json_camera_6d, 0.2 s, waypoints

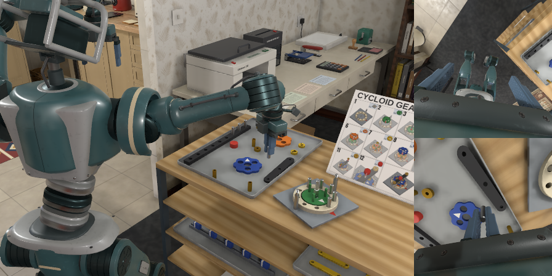R 212 40 1373, 1 88 47, 48 41 -78, 11. L -354 -256 1350, 1 88 47, 98 8 -17, 110. Base. Camera 780, -1 -88 -47
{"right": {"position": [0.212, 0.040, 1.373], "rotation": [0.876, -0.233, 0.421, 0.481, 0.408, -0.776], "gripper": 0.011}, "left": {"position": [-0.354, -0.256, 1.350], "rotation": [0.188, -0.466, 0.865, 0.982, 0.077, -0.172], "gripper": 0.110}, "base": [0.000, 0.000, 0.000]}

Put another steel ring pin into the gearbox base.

{"right": {"position": [0.239, 0.057, 1.334], "rotation": [0.893, -0.219, 0.394, 0.451, 0.416, -0.790], "gripper": 0.000}, "left": {"position": [-0.353, -0.256, 1.350], "rotation": [0.188, -0.466, 0.864, 0.982, 0.078, -0.171], "gripper": 0.110}, "base": [0.000, 0.000, 0.000]}
